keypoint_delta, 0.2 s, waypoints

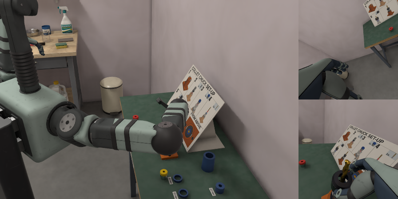R 96 702 1010, -43 82 37, 65 0 76, 43, tips 14 10 105, 20 66 105, 5 65 105, -9 37 47. L -567 523 1284, 0 100 0, -63 0 -77, 81, tips 13 10 103, 18 -89 104, 3 -89 105, -11 -90 102. Base. Camera 895, 0 51 86, 100 -1 0

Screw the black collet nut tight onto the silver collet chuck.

R500503499511500512491500490t502527494i499486497m500487497r500500500 L500500500500500500500500500 B500500500
